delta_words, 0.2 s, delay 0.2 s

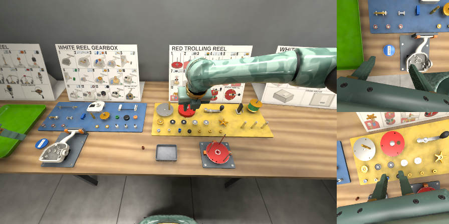R 90 416 373, -1 97 26, 100 -1 5, 28. L -562 415 247, 7 96 26, 96 0 -27, 82. Base. Head 0 50. Camera 565, 0 77 64, 100 0 0

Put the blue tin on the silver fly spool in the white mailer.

R right 0 L right 0 B499507501 E501500
